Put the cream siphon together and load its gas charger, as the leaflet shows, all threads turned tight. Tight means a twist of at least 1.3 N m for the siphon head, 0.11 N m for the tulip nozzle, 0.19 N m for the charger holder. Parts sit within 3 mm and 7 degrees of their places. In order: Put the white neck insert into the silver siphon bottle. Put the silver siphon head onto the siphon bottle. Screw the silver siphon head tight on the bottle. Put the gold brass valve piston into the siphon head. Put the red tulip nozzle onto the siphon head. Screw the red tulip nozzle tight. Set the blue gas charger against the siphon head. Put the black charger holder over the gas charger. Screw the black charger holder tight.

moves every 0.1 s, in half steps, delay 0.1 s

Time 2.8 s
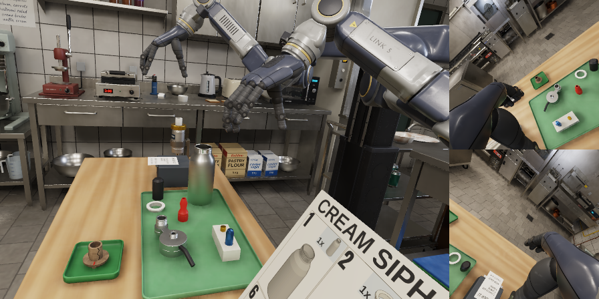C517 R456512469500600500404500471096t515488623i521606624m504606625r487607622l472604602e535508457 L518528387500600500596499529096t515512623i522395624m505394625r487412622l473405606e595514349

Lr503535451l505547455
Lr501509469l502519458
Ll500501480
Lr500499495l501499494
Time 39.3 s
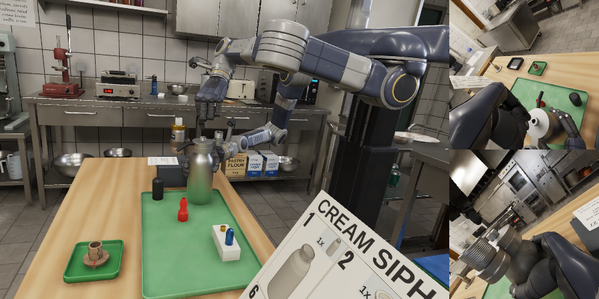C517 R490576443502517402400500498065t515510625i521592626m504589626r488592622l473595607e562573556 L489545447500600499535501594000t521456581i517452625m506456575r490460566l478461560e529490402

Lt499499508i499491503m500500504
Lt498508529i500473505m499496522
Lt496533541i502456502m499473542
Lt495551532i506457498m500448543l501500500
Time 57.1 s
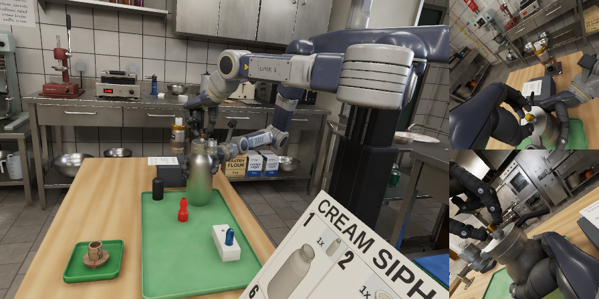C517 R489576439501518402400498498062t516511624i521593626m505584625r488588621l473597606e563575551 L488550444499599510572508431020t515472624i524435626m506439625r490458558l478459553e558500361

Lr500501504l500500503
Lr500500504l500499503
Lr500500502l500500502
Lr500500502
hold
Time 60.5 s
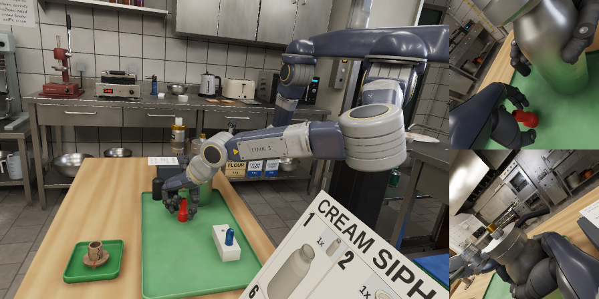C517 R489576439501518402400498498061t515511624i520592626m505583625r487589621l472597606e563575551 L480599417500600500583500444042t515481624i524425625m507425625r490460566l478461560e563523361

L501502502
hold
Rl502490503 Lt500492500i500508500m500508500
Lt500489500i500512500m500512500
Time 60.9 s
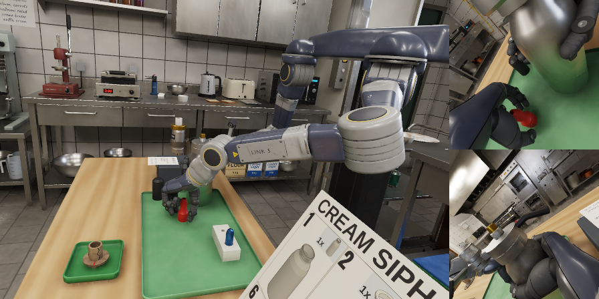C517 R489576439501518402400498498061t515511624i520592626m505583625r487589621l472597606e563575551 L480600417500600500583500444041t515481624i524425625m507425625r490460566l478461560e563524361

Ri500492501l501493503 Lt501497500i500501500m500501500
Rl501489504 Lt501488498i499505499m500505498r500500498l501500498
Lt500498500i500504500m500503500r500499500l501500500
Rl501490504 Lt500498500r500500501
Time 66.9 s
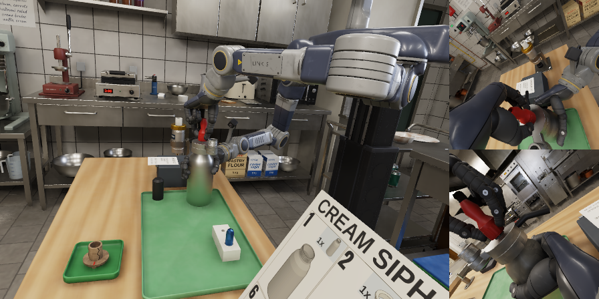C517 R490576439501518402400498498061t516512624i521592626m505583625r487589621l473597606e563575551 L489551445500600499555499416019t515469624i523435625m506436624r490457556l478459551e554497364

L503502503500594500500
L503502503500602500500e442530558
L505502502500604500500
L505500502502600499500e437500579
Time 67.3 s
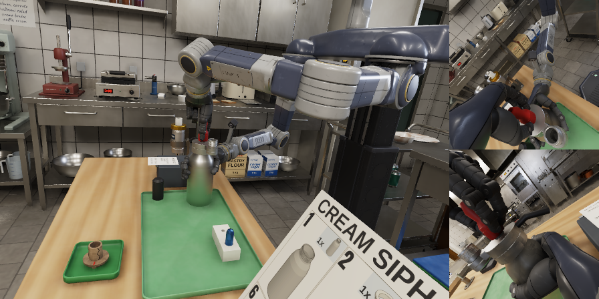C517 R490576439501518402400498499061t516512624i521592626m505583625r487589621l473597606e564575551 L489551445500600499487499401019t515469624i523435625m506436624r490457556l478459551e545507372

L505500502501586497500
L505500502499568498500t501487496i500506498m501503499
L505500502500544500500t500495499i500502500m500501500
L507500502500522500500t500501500i500499500m500499500
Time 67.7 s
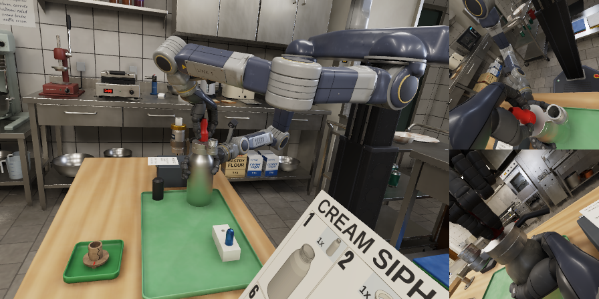C517 R490576439501518402400498499061t516511624i521592626m505583625r487589621l473597606e564575550 L489551445500600500435500424019t515470624i523435625m506437624r490457556l478459551e534507387

L506500500500504500500t500501500i499497500m500498500
L504500499500490500500t500502500i500496500m500496500
L502500499500470500500e514502474
L502500499500448500500t501501500i500498500
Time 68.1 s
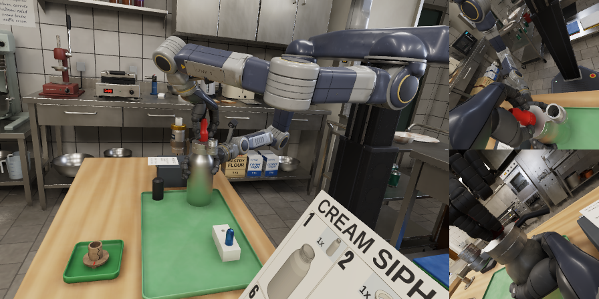C517 R490576439501518402400498498061t516511624i521592626m505583625r487589621l473597606e564575550 L489551445500600500436500423026t514474624i523432625m506433624r490457556l478459551e533507389

Rt497524498i498492501m500498499l502489504 L502500499500424500500e545506432
L502500499500406500500t501500499
L502498499500400500500e564494425
L502498499501400502500t500501500m500499500r500501502l500501501e560474437
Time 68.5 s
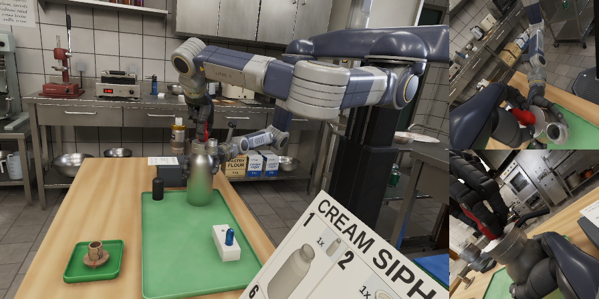C517 R490576439501518402400498498062t516511624i520592626m505583624r487589621l473597606e564575551 L489551445500600499491499400028t515475624i523431625m506432624r490457556l478459551e542508375

L502498499501404502500
L503498501501412502500i501500500r500501504l500501503e542426470
L501500502501418502500t500501500m500499500r500501503
L500500500502424499500m500499501r500501506l501501506e514410510
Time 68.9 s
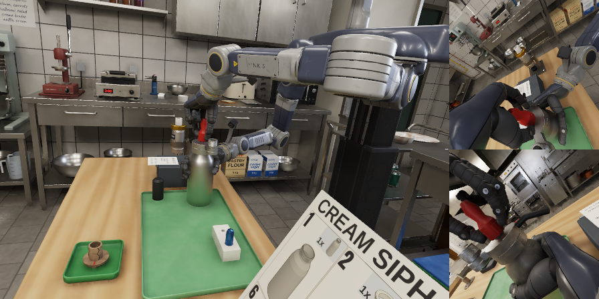C517 R490576439501518402400498498062t516511624i520592626m505583624r487589621l473597606e564575551 L489551445500600499557499418030t515476624i523431625m506431624r490459559l478460553e553497365

L503498501502430499500r500501505l501501504e503424520
L503500501500430500500r500501504l501500504e490466519
L501500502500428500500r500500502l500500502e476514515
L500498500501424502500i500499500r500500502e464540518
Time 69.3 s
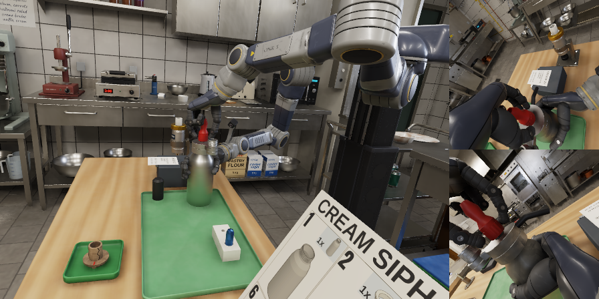C517 R490576439501518402400498498062t516511624i520592626m505583624r487589621l473597606e563575551 L489551445501600499591499459031t515476624i524431625m506430625r490460565l479461558e554483368

L499498498500414500500
L500498500500404500500
L501500502498398501500
L502500499498396501500e439496589
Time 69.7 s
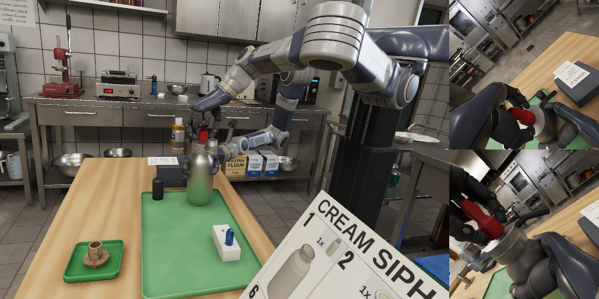C517 R490576439501518402400498498062t516511624i520592626m505583624r487589621l473597606e564575551 L489551445500600501597500524031t515476624i524430625m506430625r490460566l478461559e544486376

L502500499499396498500e449490592
L504498499499398498500e457494591
L504498499497398499500e466492587
L504500500499400498500e476482586
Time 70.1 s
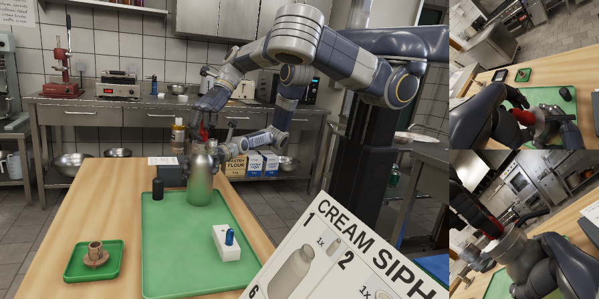C517 R490576439501518402400498498062t516510624i520592626m505583624r487589621l473596606e564575551 L489551445499600501552500585031t515476624i524430625m506430625r490460566l478461559e533485395

L504500500499414498500e486480571
L504498500499432498500t500498500i500503500m500503500e493480556
L504498499499456498500t500496500i500505500m500505500
L502498499500478500500m500505500
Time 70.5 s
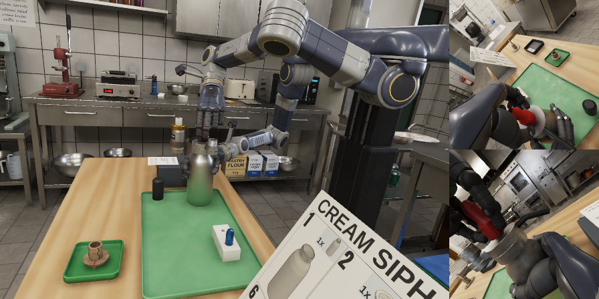C517 R490576439501518402400498498062t516511624i520592626m505583624r487589621l473596606e564575551 L489551445500600500496500600029t515475624i524431625m506432625r490460566l478461559e530481410

Lt500500501i500504500
Lt501495499i500502499m500502499r500500499
L504500499500500500500t502484496i499506498m500507497r500500497l500500498
Lt503473490i498511496m500511494l501500497
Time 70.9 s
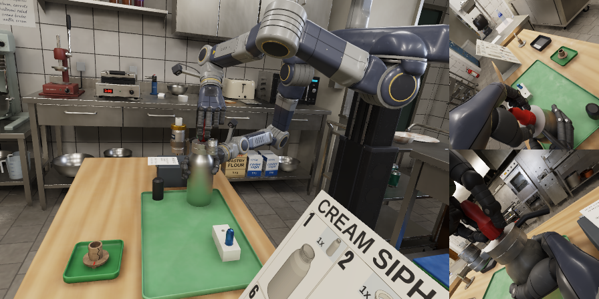C517 R490576439501518402400498498062t516510624i520592626m505583624r487589621l473596606e564575551 L489551445500600500490500599022t515473624i524436625m506436625r490460566l478461559e529481412

Lt503473490i498512496m500512495r500500497
L501498497500504500500t503473490i498515496m500513495r500500497l501499498e503492501
L501498497500512500500r500500497l501499498
L501498497500530500500t502475491i499513496m499512495r500500497l500500498
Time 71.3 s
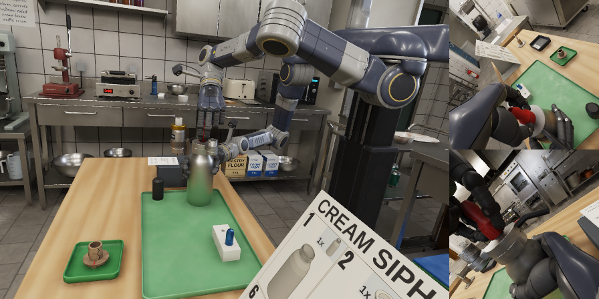C517 R490576439501518402400498498062t516510624i520592626m505583624r487589621l473596606e564575550 L489551445500600500492500600019t515471624i523437625m506437625r490460562l479460556e529481412

L501500497500550500500t501479493i499509497m499509496r500500497l500500498
Rt496525497i500493501 L502500499500574500500t501484495i499507498m499507497l500500498e520472461
L502500499502592499500t501487496i499505498m500505498r500499498l500499498
L504502499502600499500t501489497i499504498l500499498e525506418
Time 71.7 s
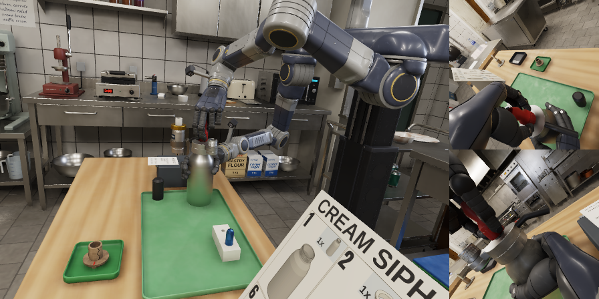C517 R490576439501518402400498498062t515511624i521592626m505583624r487589621l473596606e564575551 L489551445500600500536500593019t515471624i524437625m506438625r491460558l479460553e532477407

L502500499500600500500t501490498i499504499m500504499r499499498e528528402
L499498498501600502500t501488497i499505499m500505498r499499499l500499499
L500500500503602501500t501483495i499508498m500507497e552506410
L503500501502602499500t501484496i499507498r500498499
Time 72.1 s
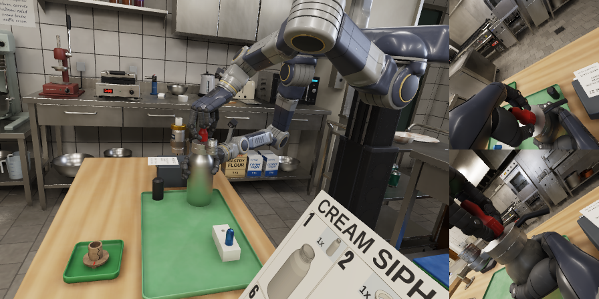C517 R490576439501518402400498498061t515511624i521592626m505583624r487589621l473596606e564575551 L489551445500600500591500542020t515472624i524437625m506438625r490459557l478459551e539479388

L503500501500600500500t501483496i499508498e556520422
L501500502501590502500t501484496
L501500502503580501500t501485496m500507498
L501500502502576499500t500488496i498506498m500506498
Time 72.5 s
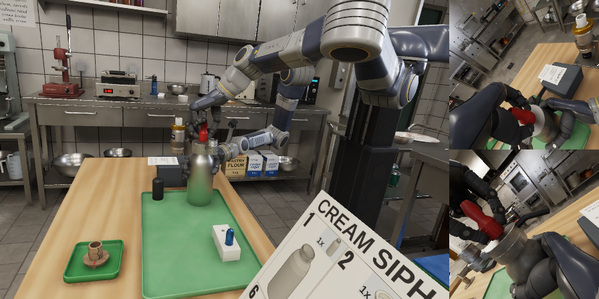C517 R490576439501518402400498498061t515511624i521592626m505583624r487589621l473597606e564575551 L489551445500600499596500472019t515471624i524437625m506437625r490457556l478458551e550482371

L501500502502574499500t501490497m500505498
L503500501502574499500t501491498i499505499m500505499e506550483
L503500501500576500500t501490498
L501500502498580501500t501488497i499506498m500506498e479564508
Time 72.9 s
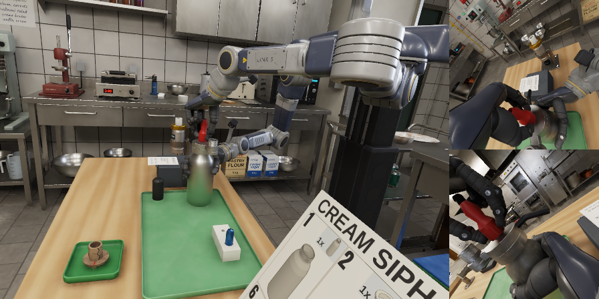C517 R490576439501518402400498498061t515511624i521592626m505583624r487589621l473597606e564575551 L489551445500600500566500425020t515472624i524437625m506437625r490457556l478458551e554492365

L503500501500586500500t501489497i499505498m500505498
L503500501500594500500t501491498i499504499m500504499e454548538
L503500501500600500500t501492498
Rt498525497l501489504 L503500501500602500500
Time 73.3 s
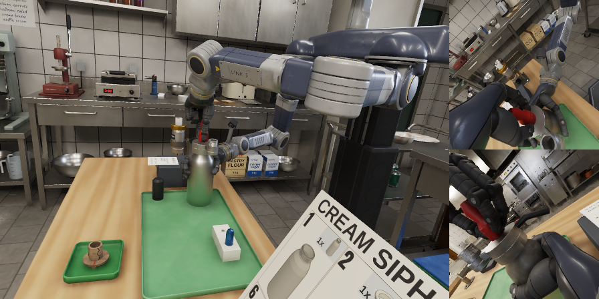C517 R490576439501518402400498499061t515511624i521592626m505583624r487589621l473597606e564575550 L489551445500600500506500400020t515472624i523437625m506437626r490457556l478458551e548505369

L503500501500600500500t500492498i500504499e438504581
L503500501498584501500t500492498i500503499m500503498
L503500501498564501500t500494499i500502499m500502499
L504500499498542501500t500498500i500501500m500501500e477486541
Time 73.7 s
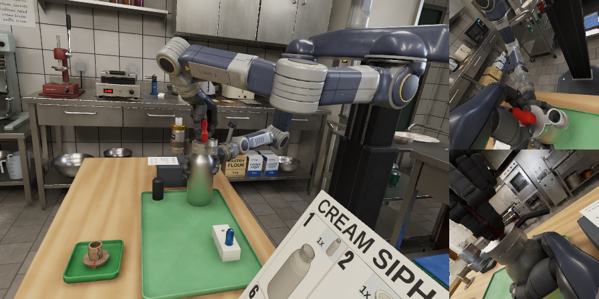C517 R490576439501518402400498499061t515511624i521592626m505583624r487589621l473596606e564575550 L489551445500600501442501419020t515473624i524437625m506438625r490457556l478458551e535507384

L504498499498520501500t500501500i500499500m500499500
L502498499498502501500t500501499i500497500m500497500
L502500499498490501500t500502499i499496500m500496500
L502500499498468501500t500503500i499495500m500495500
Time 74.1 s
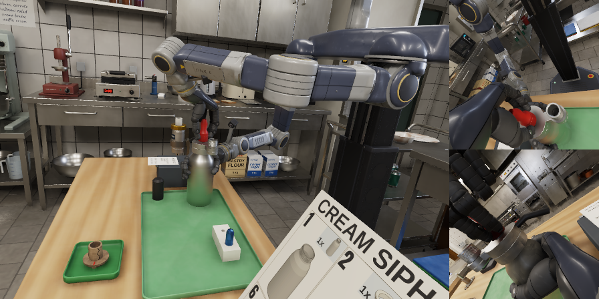C517 R490576439501518402400498498061t516511624i521592626m505583624r487589621l472596606e564575550 L489551445500600500433500426025t514475624i524435625m506436625r490457556l478458551e533505389

L502500499500446500500i500496500m500495500r500502504l500502504
L501500497501424502500t501501500r500501504l500501503e543510433
L501500497499408503500t501499500r500502507l501502506e555496424
L502498499500400500500
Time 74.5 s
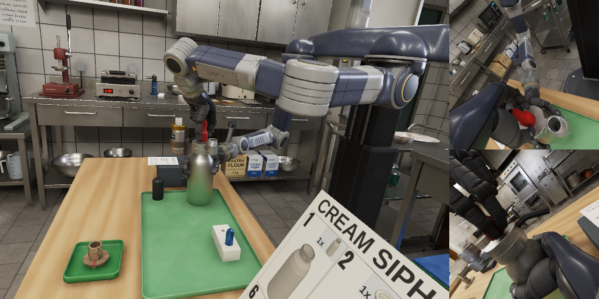C517 R490576439501518402400498498061t516511624i521592626m505583624r487589621l472596606e564575551 L489551445500600499473499404032t515478624i523431625m506430625r490459560l478460554e539507379

L501498502502398499500t500499500r500501505l501501504e560478437
L500498500501404502500r500500502l500500502
L502500499501412502500r500500502e541422472
L503500501501420502500l500500501
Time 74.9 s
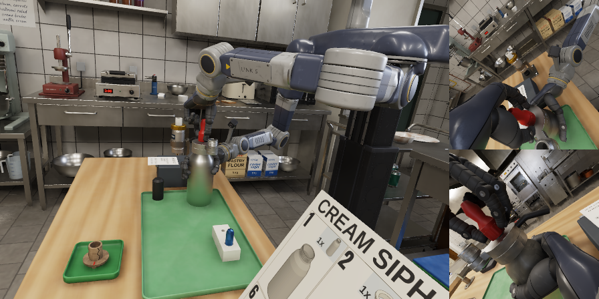C517 R490576439501518402400498498061t516511624i521592626m505583624r487589621l473596606e564575551 L489551445500600499544499410031t515476624i524430625m506430625r490460565l479461559e551502366

L501500502501428502500
L501500502500432500500e502434518
L503498501500430500500e491472516
L503498501500426500500e477516513
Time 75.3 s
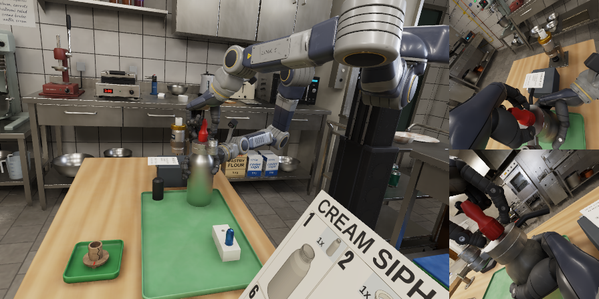C517 R490576439501518402400498498061t516511624i521592626m505583624r487589621l473596606e564575551 L489552445500600499584499446031t515476624i524430625m506430625r490460566l479461560e555484367

L500500500502422499500e463530522
L497500499500412500500
L500498500498404501500
L501498502498398501500
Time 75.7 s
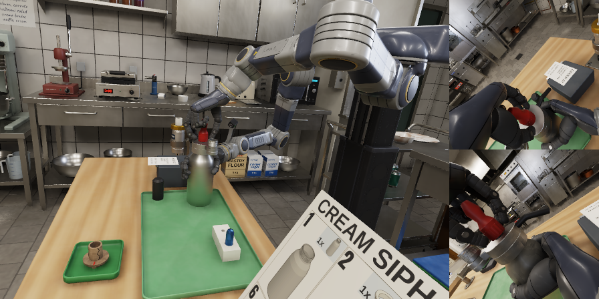C517 R490576439501518402400498498061t516511624i521592626m505583624r487589621l472596606e564575551 L489552445500600500600500506031t515476624i524430625m506430625r490460566l479461560e547486373

L500500500500396500500e440494591
L504500499499396498500e449492592
L504498499497398499500e456500589
L504500499497398499500e464502586
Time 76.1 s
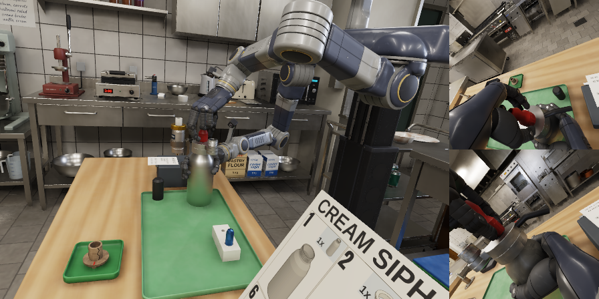C517 R490576439501518402400498498061t516511624i521592626m505583624r487589621l473596606e564575551 L489551445500600501568500574031t515476624i524430625m506430625r490460566l479461560e535484390

L504502500499398498500e475490582
L504500500499414498500e485484569
L504498500499434498500t500497500i500502500m500503500e494482553
Rt497524498l503489503 L504498499499458498500t500495500i500504500m500505500
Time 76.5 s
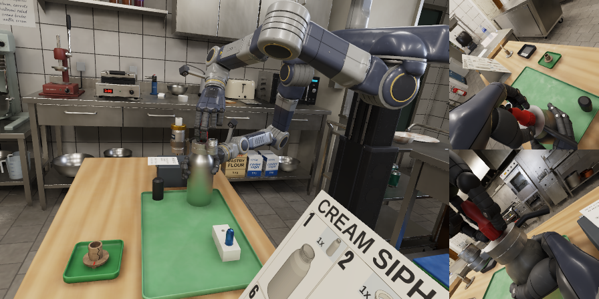C517 R490576439501518402400498498061t516511624i521592626m505583624r487589621l473596606e564575551 L489552445500600500505500600031t515476624i524430625m506430625r490460566l479461560e530482407

L502498499500478500500i500504500m500505500
Ri499492501l502491503 Lt500499500i500504500m500504500
Rl501490503 L504500499500498500500t501495499i500501500m500502499r500500499l500500499
Lt502485496i499505498m500506497r500500497l500500498
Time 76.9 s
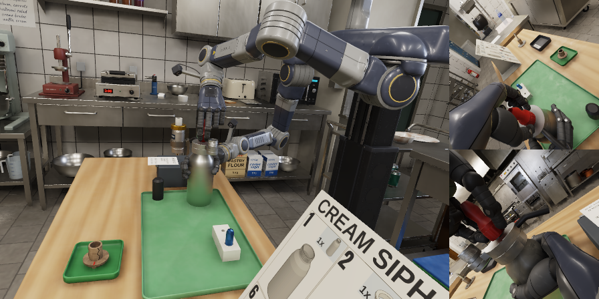C517 R490576439501518402400498498062t515511624i521592626m505583624r487589621l473595607e564575550 L489551445500600500490500599023t515473624i524435625m506436626r490460566l479461560e529482411

Lt502484495i499505498l501500497
Lt502483495i499507498m500506497r500500497
Rt499525497 L501498497500504500500t502481494i499508498m500508497r500500497l501499497
L501498497500510500500t502478492i499510497m500509496r500500497
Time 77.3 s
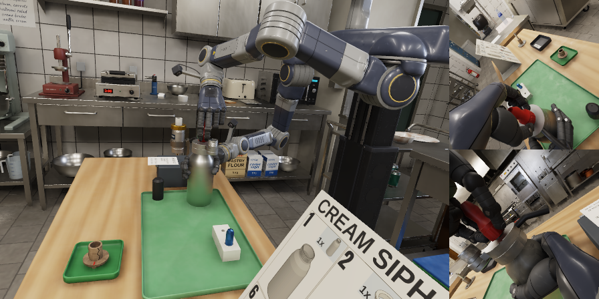C517 R490576439501518402400498498062t515511624i521592626m505583624r487589621l473594607e564575550 L489552445500600500490500600020t515471624i523436625m506437624r490460563l479461557e529482411

L501498497500530500500t502477492m500510496r500500497l500500498e507484489
L502498499500552500500t502475491i498511497r500500497l500500498
L501498497500574500500t502477492i498510497l500500498e520470461
L501500497500590500500t501478492m499509496r500499498l500499498
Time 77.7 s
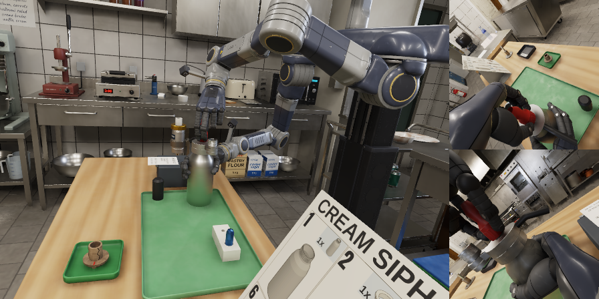C517 R490576439501518402400498498061t516512624i521592626m505583624r487589621l473594607e564575550 L489552445500600500519500598019t516470624i523436625m506437624r490460559l479460553e530479409

L501500497500600500500t501480493i499508497m499508497e528498419
L502498499502602499500t500482494m500506498r500499499l500499499e530526402
L500498500503602501500t500483495i499507498r499499499l500499499
Rt498524498l500491503 L500500500501602502500t500484495
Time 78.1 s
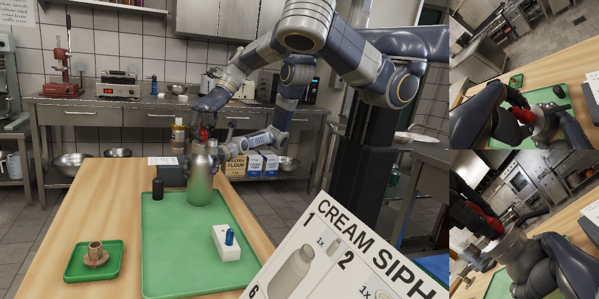C517 R490576439501518402400498498061t516512624i521592626m505583624r487589621l473594607e563575551 L489552445501600500581499559019t516470624i523436624m506437624r490459557l478459552e536478393

L503500501500602500500r500499499l500499499e556512415
L503500501502600499500e560516420
L501498502503592501500
L501498502503582501500t500483494r499499499e539532449
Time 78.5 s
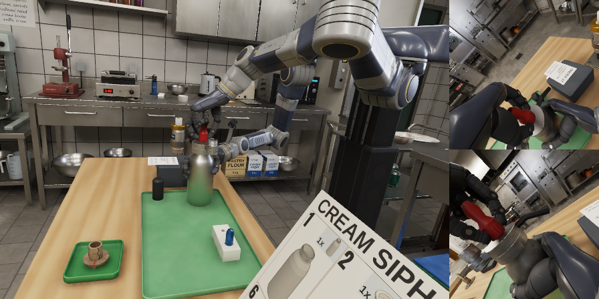C517 R490576439501518402400498498061t515511624i521592626m505583624r487589621l473595607e563575551 L489552445501600499599499487019t516470624i523435625m506437625r490458556l478458551e548481374

L501498502503576501500
L501498504503574501500
L501498504500574500500t500482494i499509497m500508496e506556481
L501498502500576500500t500480493i499511497m500511496e490558497
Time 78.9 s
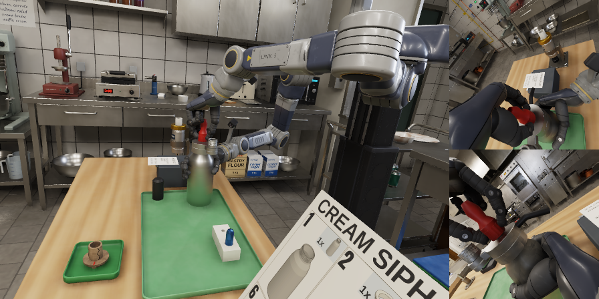C517 R490576439501518402400498499062t515511624i521592626m505583624r487589621l473594607e564575551 L489552445500600500576500435019t515470623i523435625m506436625r489457556l478458551e554490365

L501498504500580500500
L503498503500586500500e465566521
L503498503500594500500e453550541
L503498503500600500500t501481495i499508498m499509497
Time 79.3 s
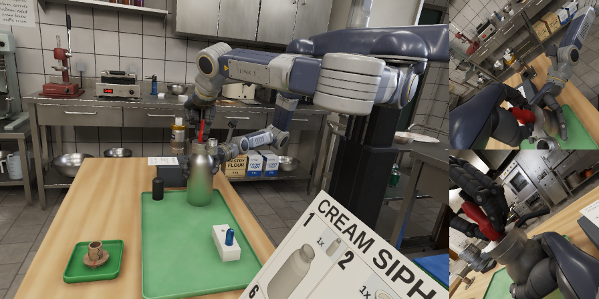C517 R490576439501518402400498499062t515511624i521592626m505583624r487589621l473594607e564574551 L489552445500600500525500403019t515470624i524436625m507437625r489457556l478458551e551503366

L505498502500602500500t501483495i499507498m499508497e437510570
L505498502500600500500t500484495i499506498m499507497
L503498501498586501500t500486496i499505499m500505498
L503498501497566499500t500490497i499503499m500504498e460490566
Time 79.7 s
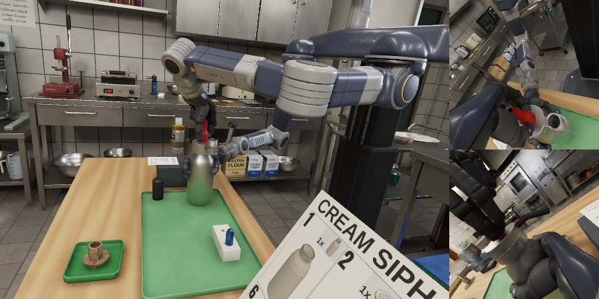C517 R490576439501518402400498499062t515511624i521592626m505583624r487589621l473594607e564575551 L489552445500600501453501412019t515471624i524437625m506437625r489457556l478458551e538508380

L504498500497542499500t500496500i500501500m500501500
L504498500498520501500t500501500i500499500m500499500
L504498499496504501500t500501500i500498500m500498500
L504500499496490501500t500502499i500496500m500496500
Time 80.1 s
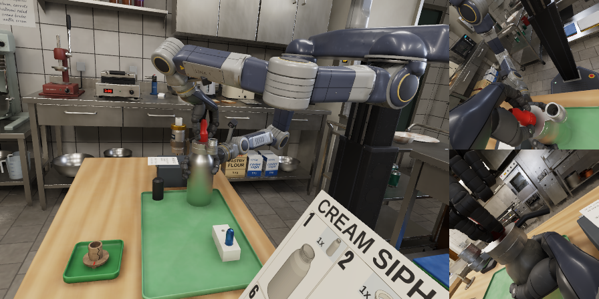C517 R490576439501518402400498499062t515511624i521592626m505583624r487589621l473594607e564575550 L489551445500600501431501427023t515474625i524436625m506437625r489457556l478458551e533507389

L502500499498468501500t500502499i500496500m500495500
L502500499498446501500e529504451
L501500497500424500500t500501500
L501500497500408500500e557498423
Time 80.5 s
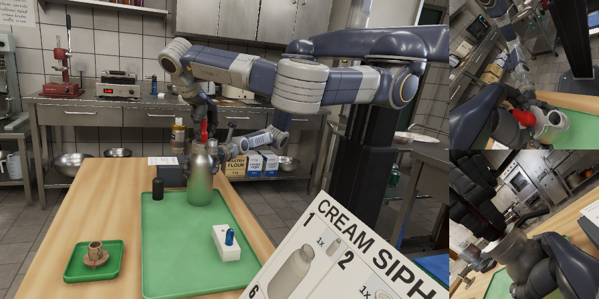C517 R490576439501518402400498498062t515511624i521592626m505583624r487589621l473594607e564575551 L489552445500600499456499410030t514476624i524432625m506432625r489457556l478458551e536507383

L502498499500400500500i500499500m500499500r500501502l500501501
L502498499500398500500r500502506l501502505e560472437
L501498502501404502500i500499500r500501504l500501504
L501500502501412502500r501502504l501502504e539426473
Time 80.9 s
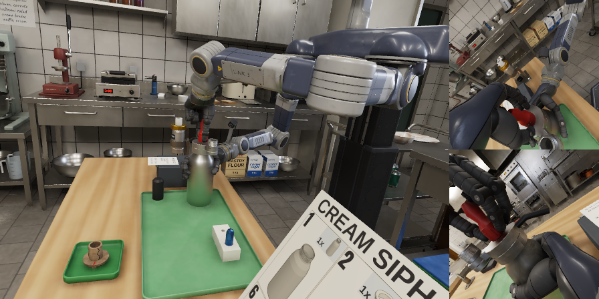C517 R490576439501518402400498498062t515511624i521592626m505583624r487589621l473594607e564575551 L489552445501600499529499404031t514477624i524431625m506431625r490459560l478460554e548504368

L500500500501420502500r500501505l501502503
L502500499500426500500i500499500m501499500l501501503e514408510
L503500501500432500500r500499503
L501498502500432500500l500500502e491458522
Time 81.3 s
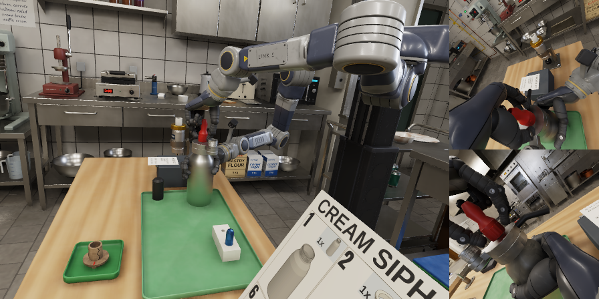C517 R490576439501518402400498498062t515511624i521592626m505583624r487589621l473594607e564575551 L489552445500600499577499437032t514477624i524430625m506430625r490460565l479461558e555487366

L501498502500428500500r500500501e478512515
L500500500501426502500l500500501e467538514
L499500498501416502500e455524534
L500498500500404500500
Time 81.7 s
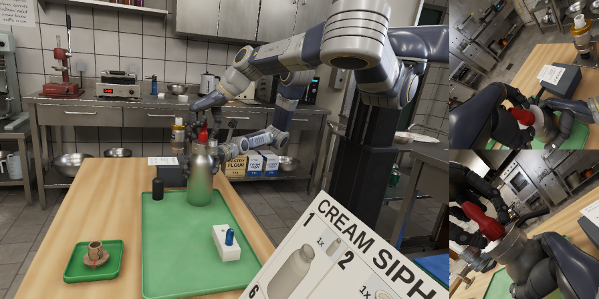C517 R490576439501518402400498498062t515511624i521592626m505583624r487589621l473594607e564575551 L489552445500600500599500486032t514477624i524430625m507430625r490460566l478461559e551485370

L501498502500398500500
L500500500498398501500e439494589
L502502499497398499500e446492595
L504498499499396498500e455498591
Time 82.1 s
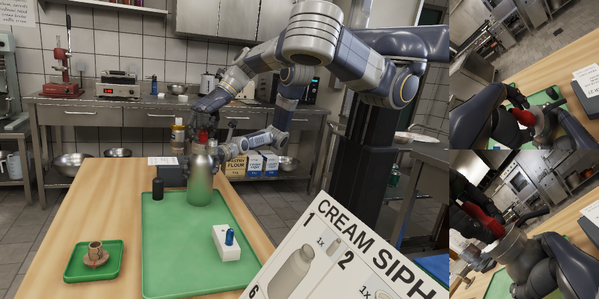C517 R490576439501518402400498498062t515511624i521592626m505583624r487589621l473594607e564575551 L489552445499600501582500557032t514477624i524430625m507430625r490460566l478461559e538485385

L506498498499396498500e464502586
L506500500499398496500e473494583
L504500500499412498500e484484572
L503498501499430498500t501498500i500501500m500502500e493480556
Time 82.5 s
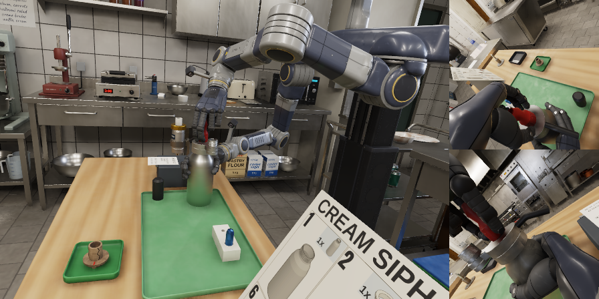C517 R490576439501518402400498498062t515511624i521592626m505583624r487589621l473594607e564575550 L489552445500600500519500598032t514477624i524430625m507430625r490460566l478461559e530484403

L502498499500456500500t501496500i500504500m500505500
L502500499500478500500e497498516
L504500499500490500500t500497500i500504500m500505500
Lt500497500i500504500
